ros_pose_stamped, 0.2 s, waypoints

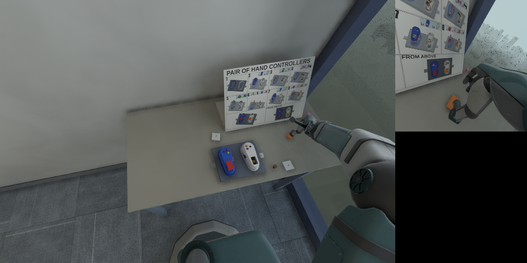R 488 542 71, -11 23 -97, 85 52 3, 30, tips 16 16 107, 16 79 108, 6 44 74. Base. Head 77 60. Camera -45 238 764, 11 48 -87, 98 -22 0
pose: {position: {x: 0.4879, y: 0.5424, z: 0.0708}, orientation: {x: -0.483, y: -0.866, z: -0.074, w: 0.105}}
gripper: {position: 0.0300}
thumb: {thumb_x: 0.0156, thumb_y: 0.0161, thumb_z: 0.1074}
index: {index_x: 0.0158, index_y: 0.0785, index_z: 0.1075}
middle: {middle_x: 0.0064, middle_y: 0.0435, middle_z: 0.0737}
base: {forward: 0.0000, left: 0.0000, turn_left: 0.000}
head: {pan: 1.349, tilt: 1.051}

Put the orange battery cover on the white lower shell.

pose: {position: {x: 0.4944, y: 0.5412, z: 0.0315}, orientation: {x: -0.513, y: -0.845, z: -0.083, w: 0.127}}
gripper: {position: 0.0302}
thumb: {thumb_x: 0.0155, thumb_y: 0.0158, thumb_z: 0.1075}
index: {index_x: 0.0157, index_y: 0.0787, index_z: 0.1076}
middle: {middle_x: 0.0064, middle_y: 0.0435, middle_z: 0.0738}
